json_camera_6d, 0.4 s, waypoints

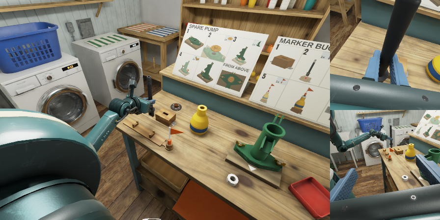R 369 241 157, -63 -44 64, 76 -53 38, 110. L -69 -44 742, 46 -18 87, 86 34 -38, 19. Base. Head 36 40. Camera 600, 0 -77 -64
{"right": {"position": [0.369, 0.241, 0.157], "rotation": [-0.168, -0.725, -0.668, 0.758, -0.528, 0.382], "gripper": 0.110}, "left": {"position": [-0.069, -0.044, 0.742], "rotation": [0.232, -0.923, -0.308, 0.859, 0.343, -0.381], "gripper": 0.019}, "base": [0.000, 0.000, 0.000], "head": [0.628, 0.698]}

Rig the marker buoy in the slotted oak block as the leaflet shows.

{"right": {"position": [0.369, 0.241, 0.157], "rotation": [-0.168, -0.725, -0.668, 0.759, -0.528, 0.383], "gripper": 0.110}, "left": {"position": [-0.021, -0.057, 0.759], "rotation": [0.224, -0.924, -0.310, 0.859, 0.337, -0.386], "gripper": 0.000}, "base": [0.000, 0.000, 0.000], "head": [0.627, 0.698]}
